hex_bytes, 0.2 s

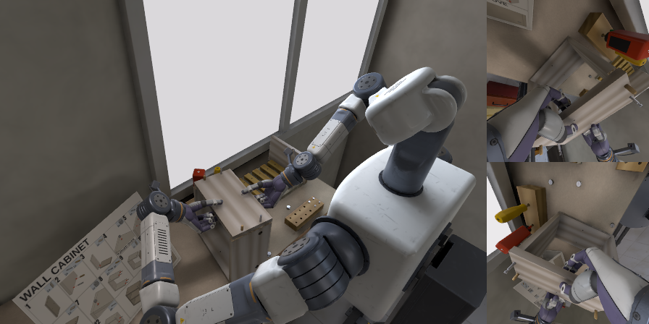R 34 776 768, -97 0 -24, 0 100 1, 16, tips 15 33 123, 23 64 125, 6 64 124, -10 40 64, -22 39 58. L -51 779 712, 90 0 44, 0 -100 -2, 27, tips 15 -26 125, 23 -67 125, 7 -68 126, -10 -40 66, -21 -39 59. Base. Camera 1031, 2 64 77, 100 -4 0

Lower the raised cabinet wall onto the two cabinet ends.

800800800800800800BBB8007F180C8008008008008008008007FC80F800800800800800800800800800B8D800800800800800800800800800800800800800800800800800800
